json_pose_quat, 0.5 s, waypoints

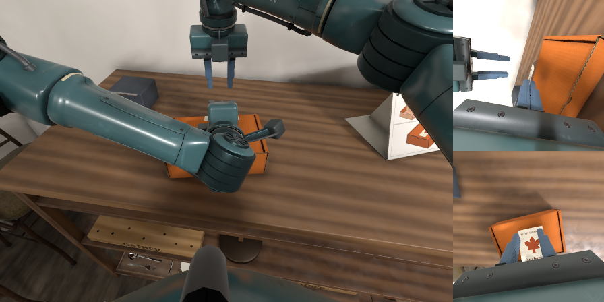R 596 -23 188, 13 -1 -99, -1 -100 1, 36. L 494 -22 154, 93 -2 -37, -37 1 -93, 0. Base. Head -4 45. Camera 110 -6 443, 71 -5 -71, -7 -100 0
{"right": {"position": [0.596, -0.023, 0.188], "rotation": [0.003, 0.998, -0.006, 0.067], "gripper": 0.036}, "left": {"position": [0.494, -0.022, 0.154], "rotation": [0.394, -0.579, 0.591, -0.400], "gripper": 0.000}, "base": [0.000, 0.000, 0.000], "head": [-0.068, 0.786]}

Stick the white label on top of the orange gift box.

{"right": {"position": [0.587, -0.026, 0.142], "rotation": [0.002, 0.998, -0.006, 0.065]}, "left": {"position": [0.493, -0.027, 0.123], "rotation": [0.393, -0.579, 0.593, -0.399]}, "head": [-0.074, 0.785]}
